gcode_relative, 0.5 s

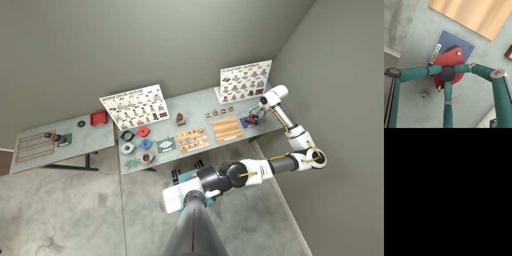R 343 -632 108, 0 1 -100, 99 -11 0, 25, tips 0 -19 199, 16 10 199, -16 9 200. Base. Camera 83 -31 1012, 34 -11 -93, -33 -94 -1

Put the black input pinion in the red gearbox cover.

G91 G1 X1.5 Y-1.3 Z-0.7 A2.7 B1.9 C4.3 S10.1
M100 (thumb) 0.0 0.9 0.0
M100 (index) -0.3 -1.1 -0.9
M100 (middle) 1.3 -0.3 -0.5
